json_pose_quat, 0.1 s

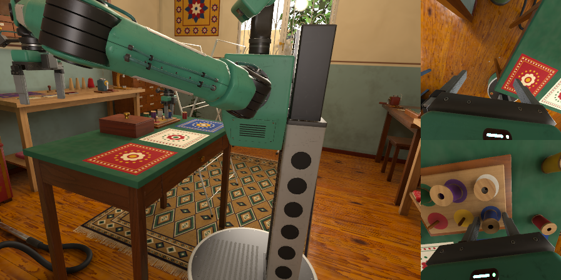R 597 -532 825, 0 0 -100, -17 -99 0, 52. L 618 352 1040, 0 0 -100, 0 -100 0, 110. Base. Camera 26 936 1148, 19 -94 -29, -98 -21 4
{"right": {"position": [0.597, -0.532, 0.825], "rotation": [0.001, -0.997, 0.083, -0.002], "gripper": 0.052}, "left": {"position": [0.618, 0.352, 1.040], "rotation": [0.001, 1.000, 0.000, -0.001], "gripper": 0.110}, "base": [0.000, 0.000, 0.000]}

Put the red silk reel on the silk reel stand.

{"right": {"position": [0.597, -0.533, 0.827]}, "left": {"position": [0.619, 0.352, 1.040]}}
